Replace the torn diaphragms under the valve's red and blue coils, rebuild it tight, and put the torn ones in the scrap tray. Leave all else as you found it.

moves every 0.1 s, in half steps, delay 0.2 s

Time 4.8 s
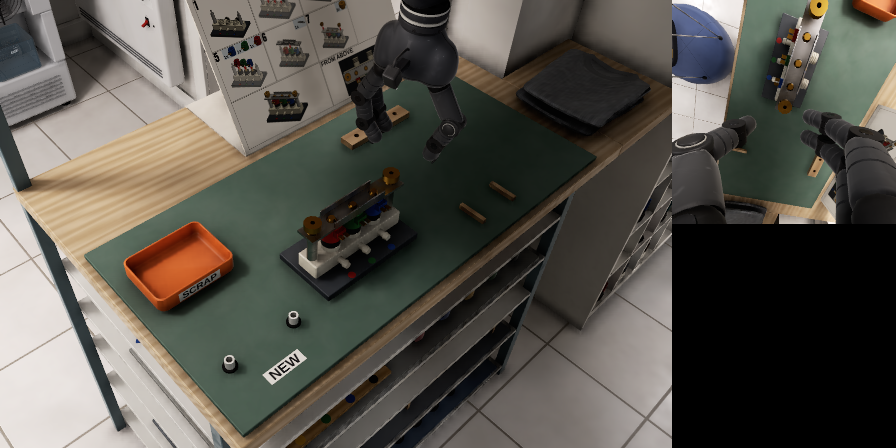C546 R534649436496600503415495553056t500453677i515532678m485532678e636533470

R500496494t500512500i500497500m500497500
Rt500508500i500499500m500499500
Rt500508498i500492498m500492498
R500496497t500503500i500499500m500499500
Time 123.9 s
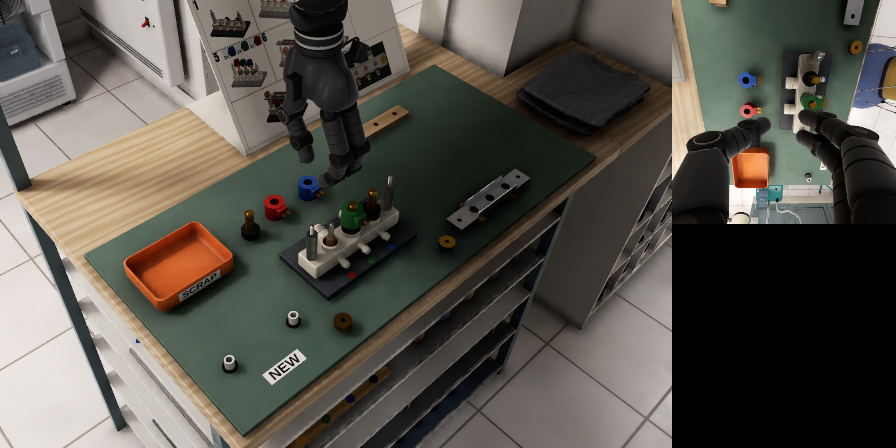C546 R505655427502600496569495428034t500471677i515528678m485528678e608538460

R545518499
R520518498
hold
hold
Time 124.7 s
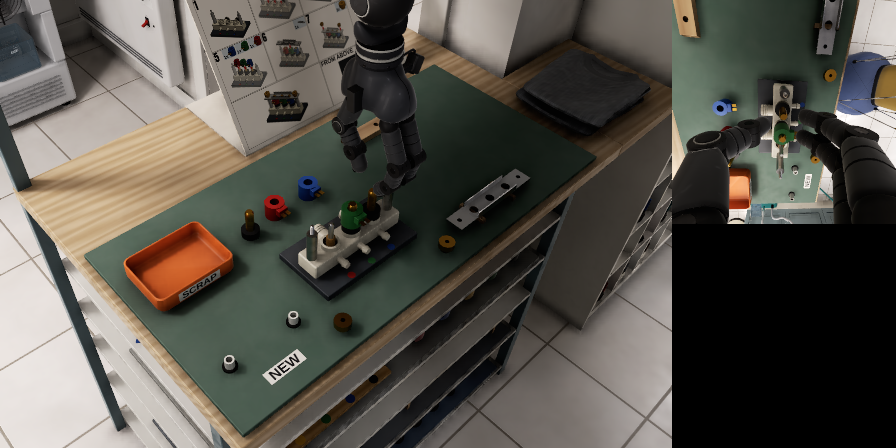C546 R524659428504600496569495428034t500471677i515528678m485528678e620539467

R499558499
R502560496
R502550496501500501500
R500532497
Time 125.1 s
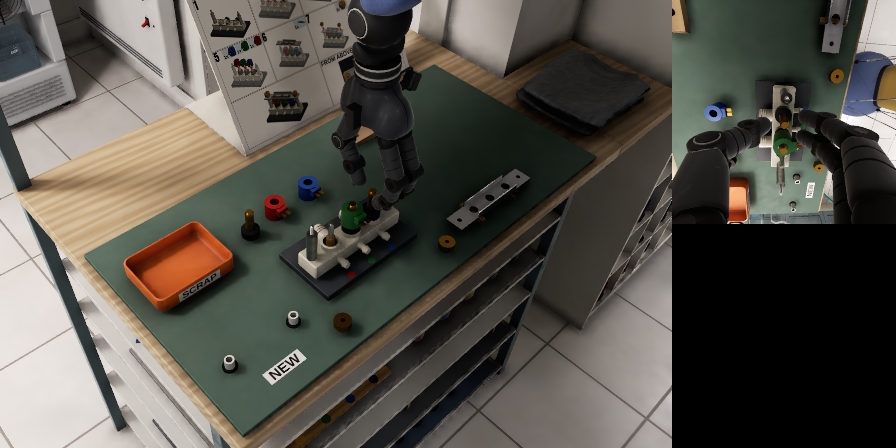C546 R525666429504600496569494428034t500471677i515528678m485528678e618544468

R500520497
R500508497
hold
hold
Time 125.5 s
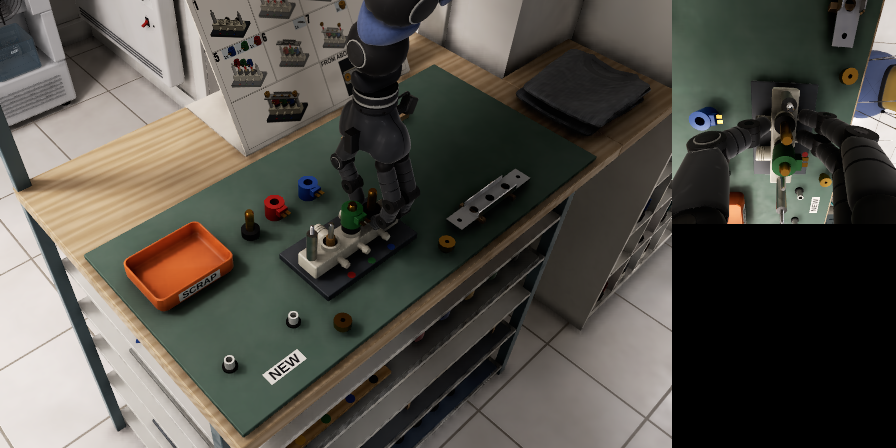C546 R524676428504600496569495428034t500471677i515528678m485528678e616549470

Rt500505500i500495500m500495500
hold
Rt500505500m500495500
Rt500505500i500495500m500495500
Rt500505500m500495500
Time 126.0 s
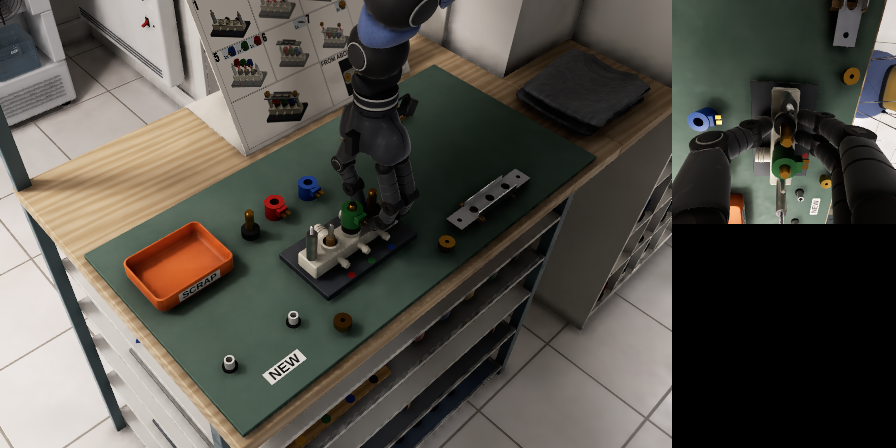C546 R524677428503600497569495428028t500475677i515525678m485525678e616550470

Rt500505500i500495500m500495500
Rt500499500i500495500m500498500
Rt500506498i500496499m500496499
Rt500512495i500493497m500492496
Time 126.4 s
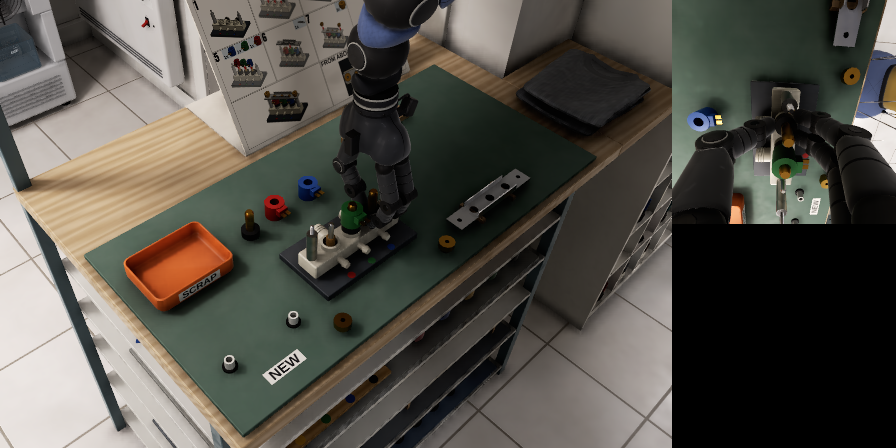C546 R524677428503600497569495428019t500478677i515521678m485520679e616549470

Rt500517493i500490496m500488495
hold
Ri500489496
hold
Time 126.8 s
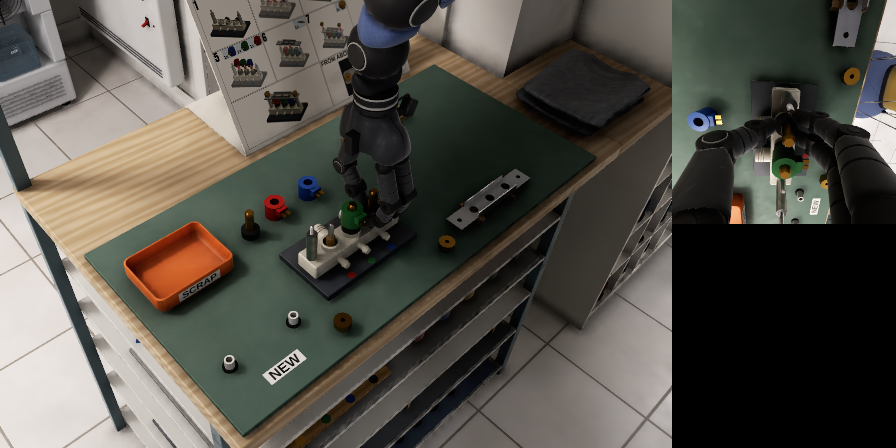C546 R524677428503600497569495428017t500480676i515519678m485519678e616550470

hold
R500488497
R502478496
R502472496
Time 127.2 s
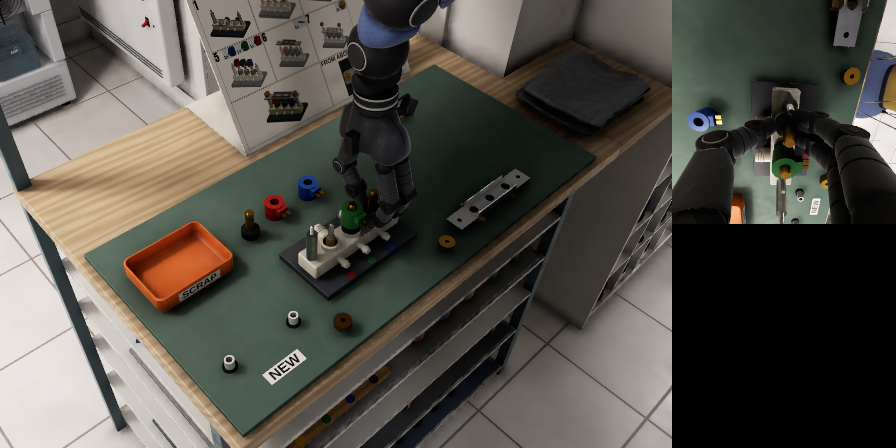C546 R524677428503600497569495428016t500480676i515519678m485519678e616550470

R500468497
R499454499e509474492
R500440497e512466489
R500432497e510466488
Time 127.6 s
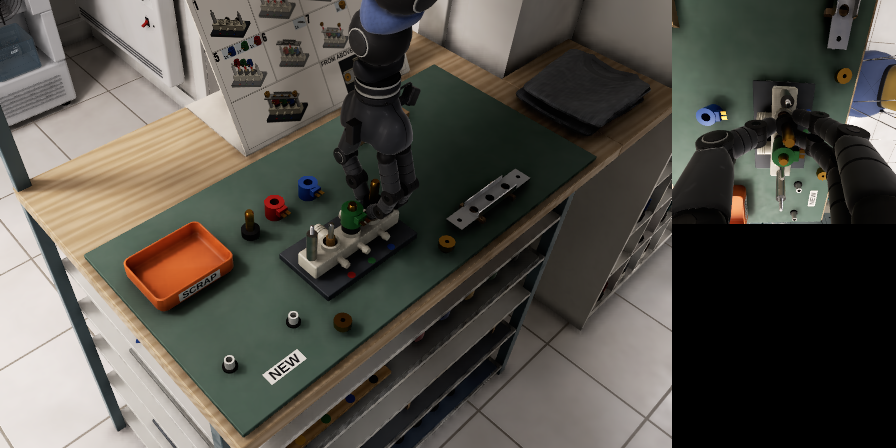C546 R524671428503600497569495428016t500480676i515519678m485519678e617547470

R500436500e513470491
R494450520
R487468542499500499500
R477482571
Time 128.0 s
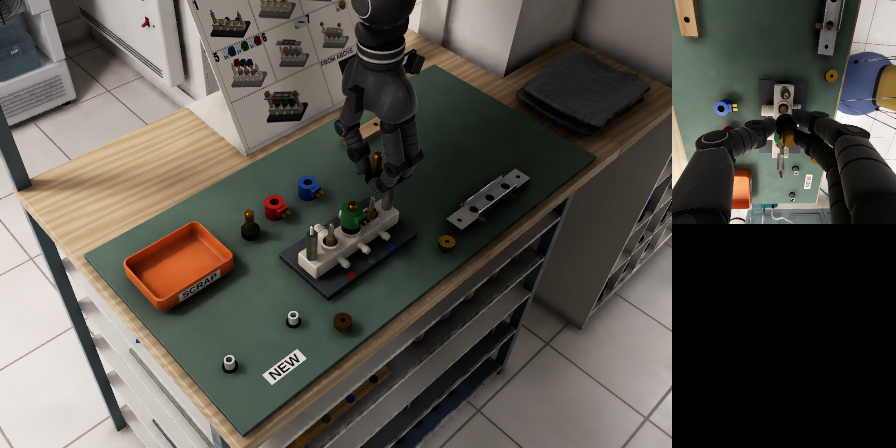C546 R524658429503600497569496428016t500480676i515519678m485519678e620539467

R470494591499500499500
R467516597e483518502
R472540590e476528503
R478570567500500500500
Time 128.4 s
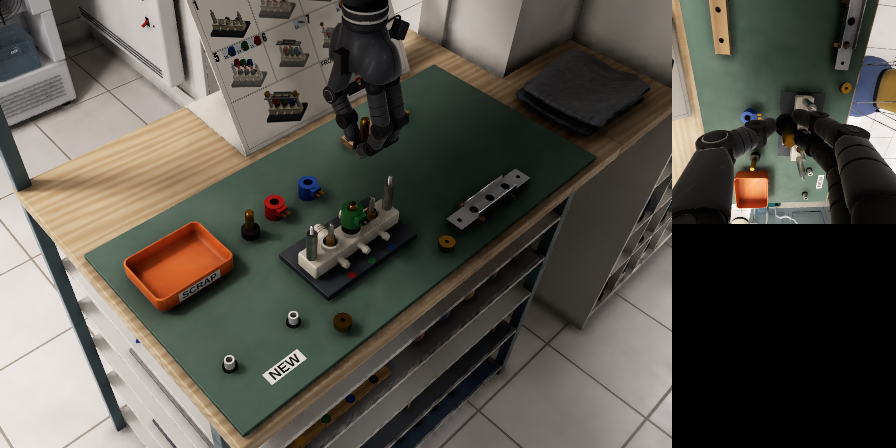C546 R520655443504600495569494428016t500480676i515519678m485519678e621539467

R484592548
R492604529
R497600514
R498580504e483548511
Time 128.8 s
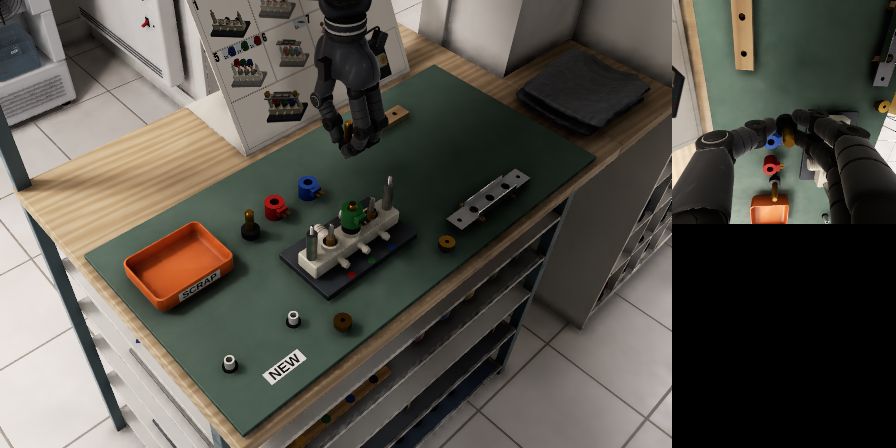C546 R515671459505600494569492428016t500480676i515519678m485519678e616547469

R500554500
R500524497
R502506496
hold
